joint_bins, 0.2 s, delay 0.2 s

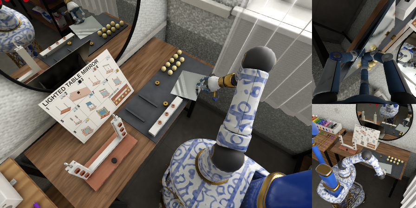R joints 70 46 -8 109 75 55 -149, 342 -391 38, 72 13 -68, 67 13 73, 3, tips 0 -14 142, 5 5 139, -5 5 140. Torso joints 469. Base. Camera 171 277 905, 30 -41 -86, -80 -60 0

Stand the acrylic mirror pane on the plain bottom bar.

121 114 127 128 121 130 147 11 128 128 128 128 128 128 129 127 128 128 128 128 128
